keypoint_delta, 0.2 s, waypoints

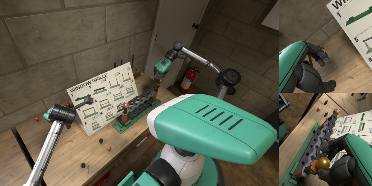R 218 591 709, -1 100 -1, -71 -1 -70, 20, tips 14 30 124, 24 66 125, 6 65 124, -10 40 62, -21 40 56. L -244 602 360, 0 100 2, 71 1 -71, 39, tips 15 -20 124, 24 -74 126, 7 -74 125, -10 -40 66, -21 -39 59. Base. Camera 815, 11 71 69, 99 -15 0

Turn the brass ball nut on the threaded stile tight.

R500499499497499479507500518t503521492i498488496m499488495r500500497l500500499 L500500499503501497496500503t500500500i500499500r500500499l500500499 B500500500
